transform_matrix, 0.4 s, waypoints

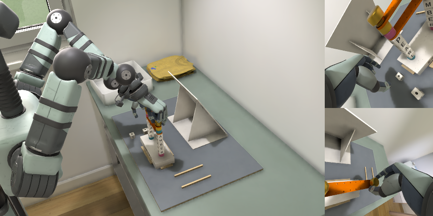R 475 -51 958, 0 0 -100, 68 -73 0, 15, tips 13 20 105, 13 58 106, 6 37 57, -8 35 51. L 483 142 861, 0 1 -100, -99 14 0, 31, tips 13 -10 104, 13 -69 105, 6 -36 62, -8 -34 55. Base. Camera 187 -862 1629, 29 76 -58, 91 -40 -7
right matrix: 0.734 0.679 -0.003 0.475 0.679 -0.734 -0.001 -0.051 -0.003 -0.001 -1.000 0.958; gripper: 0.015; thumb: 0.013 0.020 0.105; index: 0.013 0.058 0.106; middle: 0.006 0.037 0.057; ring: -0.008 0.035 0.051
left matrix: -0.136 -0.991 0.000 0.483 -0.991 0.136 0.008 0.142 -0.008 0.001 -1.000 0.861; gripper: 0.031; thumb: 0.013 -0.010 0.104; index: 0.013 -0.069 0.105; middle: 0.006 -0.036 0.062; ring: -0.008 -0.034 0.055
base: 0.000 0.000 0.000

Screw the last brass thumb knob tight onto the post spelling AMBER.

right matrix: 0.045 0.999 -0.007 0.475 0.999 -0.045 0.000 -0.052 0.000 -0.007 -1.000 0.959; gripper: 0.020; thumb: 0.013 0.018 0.105; index: 0.013 0.062 0.105; middle: 0.006 0.036 0.061; ring: -0.008 0.034 0.055
left matrix: -0.136 -0.991 0.001 0.483 -0.991 0.136 0.010 0.141 -0.010 0.001 -1.000 0.861; gripper: 0.030; thumb: 0.013 -0.009 0.104
